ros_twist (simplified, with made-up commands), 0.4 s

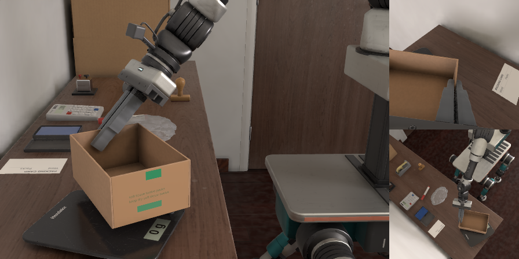R 686 313 904, 61 33 -72, 47 -88 0, 3. Camera 545 1084 1210, -4 -94 -34, -100 4 1

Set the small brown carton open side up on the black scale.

twist: {linear: {x: -0.021, y: 0.026, z: -0.004}, angular: {x: 0.00, y: 0.00, z: -0.69}}
gripper: {position: 0.005}
